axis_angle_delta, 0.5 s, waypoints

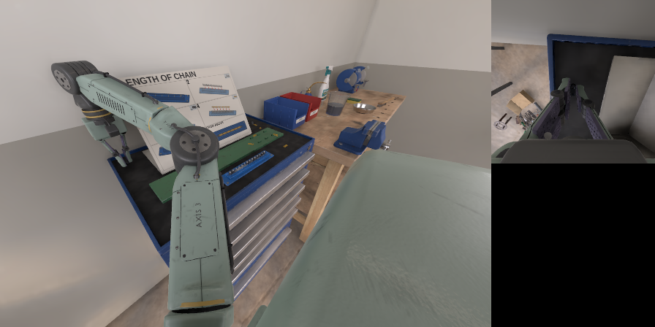R 817 -139 33, 0 0 -100, -2 -100 0, 9. Base. Head -49 37. Camera 214 -65 353, 52 -60 -60, -76 -65 0

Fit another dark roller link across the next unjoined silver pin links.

position: -17.9 -0.1 2.6; rotation: 0.07 0.06 1.00 4.4; gripper: 0.0
base: 0.0 0.0 0.0
head: 0.1 0.0
